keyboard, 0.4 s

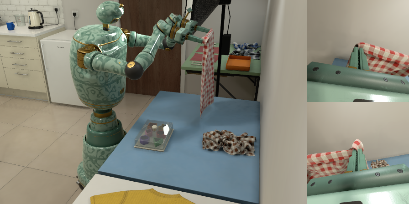R 230 366 1500, 92 25 -30, -31 0 -95, 2. L 303 365 1724, 92 23 -31, -32 -1 -95, 2. Base. Camera 1638, -1 43 90, 100 2 0

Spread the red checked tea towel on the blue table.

R> d20 r1 s5 l1 L> d19 r1 s7 q1 l1 x2
